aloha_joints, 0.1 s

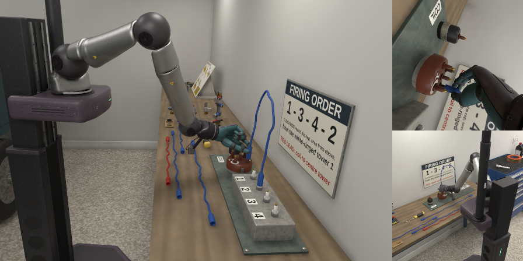R joints 24 72 27 99 -27 -50 -93, 685 28 922, 86 -33 -39, 37 93 3, 9, tips 16 34 124, 23 58 126, 6 59 125, -10 43 56, -22 42 51. Torso joints 798. Base. Camera 525 -989 1329, -3 95 -32, 100 5 5
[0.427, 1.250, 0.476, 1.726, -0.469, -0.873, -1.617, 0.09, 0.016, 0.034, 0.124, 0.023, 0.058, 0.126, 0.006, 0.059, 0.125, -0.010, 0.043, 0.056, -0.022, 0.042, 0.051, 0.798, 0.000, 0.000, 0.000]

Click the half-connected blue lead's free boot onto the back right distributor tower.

[0.430, 1.272, 0.468, 1.710, -0.485, -0.877, -1.610, 0.00, 0.022, 0.074, 0.102, 0.020, 0.036, 0.116, 0.005, 0.039, 0.114, -0.010, 0.044, 0.056, -0.022, 0.042, 0.051, 0.797, 0.000, 0.000, 0.000]
